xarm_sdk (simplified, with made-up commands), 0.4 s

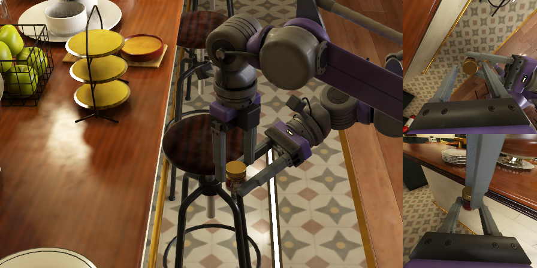R 508 -112 23, 78 53 -33, 56 -83 0, 39. L 510 -112 60, 0 0 -100, -70 -71 0, 58. Camera 511 770 761, 5 -81 -58, -100 -4 -3
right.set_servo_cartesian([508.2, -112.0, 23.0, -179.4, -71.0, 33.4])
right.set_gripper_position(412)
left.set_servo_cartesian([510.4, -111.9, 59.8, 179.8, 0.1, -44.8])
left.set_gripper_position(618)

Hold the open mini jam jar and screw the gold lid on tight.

right.set_servo_cartesian([508.2, -112.2, 23.1, -179.4, -71.0, 33.4])
right.set_gripper_position(5)
left.set_servo_cartesian([510.6, -111.9, 59.8, 179.9, 0.0, -44.8])
left.set_gripper_position(210)
